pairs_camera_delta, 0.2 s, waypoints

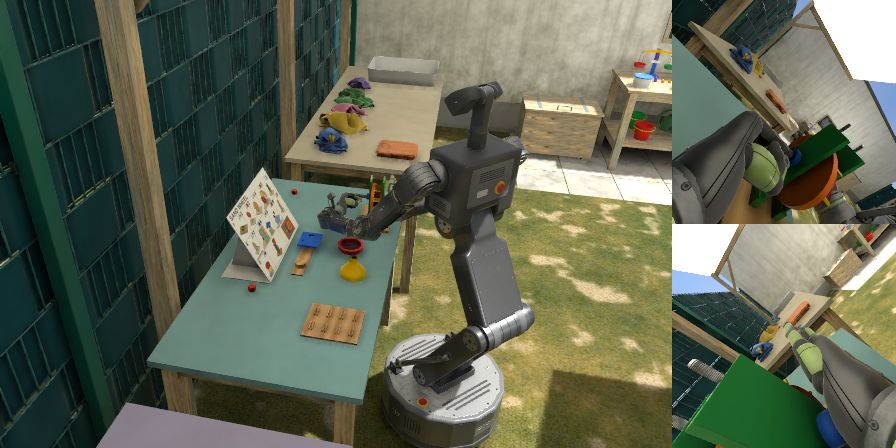R 181 -169 2524, -78 -33 53, 63 -39 67, 29, tips 56 104 74, 27 143 97, 4 153 102, -17 145 97, -40 123 85. L 122 -116 2455, 97 -15 21, 26 56 -79, 0, tips 21 -44 80, 17 -48 125, 6 -44 75, -10 -40 67, -22 -38 60. Base. Camera 1282, 2 -85 -52

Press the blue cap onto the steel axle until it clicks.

R: position x=+2 y=-1 z=-2 rotation rx=+0.1 ry=-1.8 rz=-0.9 grip=+1 thumb thumb_x=+0 thumb_y=+0 thumb_z=+0 index index_x=+1 index_y=+0 index_z=+0 middle middle_x=+0 middle_y=+0 middle_z=+0 ring ring_x=+0 ring_y=+0 ring_z=+0 little little_x=+0 little_y=+0 little_z=+0 | L: position x=-1 y=-1 z=+0 rotation rx=+0.0 ry=-0.2 rz=+0.0 thumb thumb_x=+0 thumb_y=+0 thumb_z=+0 index index_x=+0 index_y=+2 index_z=+0 middle middle_x=+0 middle_y=+0 middle_z=+1 ring ring_x=+0 ring_y=+0 ring_z=+0 little little_x=+0 little_y=+0 little_z=+1 | base forward=+0 left=+0 turn_left=+0.0
